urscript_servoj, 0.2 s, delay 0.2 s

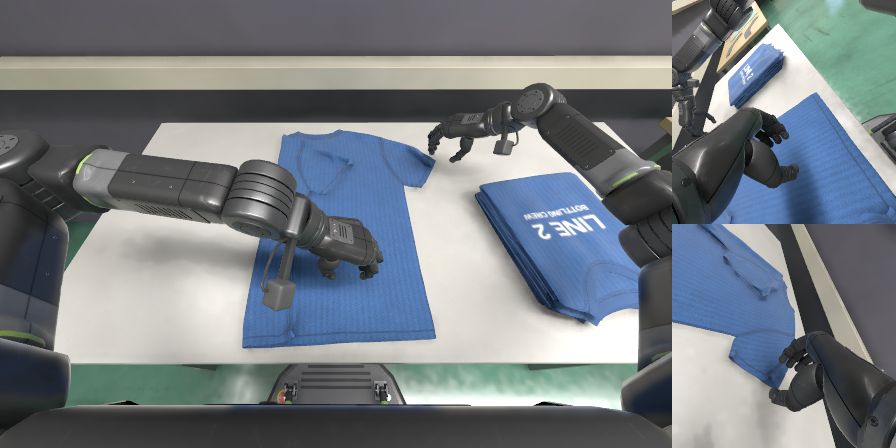R joints 74 47 -67 66 101 -55 -54, 635 -292 84, 21 0 -98, 52 85 11, 41, tips 15 18 125, 21 75 125, 4 75 126, -13 75 121, -28 78 109. L joints 89 33 -89 134 74 -56 19, 274 -22 122, 0 0 -100, -9 100 0, 41, tips 15 -19 124, 21 -75 125, 4 -75 125, -12 -75 121, -28 -77 109. Torso joints 257. Base. Head 0 52. Camera 103 -1 534, 56 0 -83, 0 -100 0
servoj([1.3001, 0.8241, -1.1729, 1.1482, 1.7613, -0.9609, -0.9422]) # right
rq_move(145) # right
set_thumb([0.015, 0.018, 0.125]) # right
set_index([0.021, 0.075, 0.125]) # right
set_middle([0.004, 0.075, 0.126]) # right
set_ring([-0.013, 0.075, 0.121]) # right
set_little([-0.028, 0.078, 0.109]) # right
servoj([1.5575, 0.5781, -1.5542, 2.3403, 1.2940, -0.9814, 0.3353]) # left
rq_move(145) # left
set_thumb([0.015, -0.019, 0.124]) # left
set_index([0.021, -0.075, 0.125]) # left
set_middle([0.004, -0.075, 0.125]) # left
set_ring([-0.012, -0.075, 0.121]) # left
set_little([-0.028, -0.077, 0.109]) # left
set_torso([0.257])
set_base([0.000, 0.000, 0.0000])
set_head([0.0015, 0.9064])

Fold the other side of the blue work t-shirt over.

servoj([1.2848, 0.7959, -1.1768, 1.1300, 1.7485, -0.9380, -0.9468]) # right
set_thumb([0.015, 0.019, 0.125]) # right
set_index([0.021, 0.074, 0.126]) # right
set_middle([0.004, 0.074, 0.125]) # right
servoj([1.5087, 0.3066, -1.6105, 2.2516, 1.1315, -1.0203, 0.5044]) # left
set_little([-0.028, -0.078, 0.109]) # left
set_base([0.000, 0.000, -0.0003])
set_head([0.0015, 0.9052])
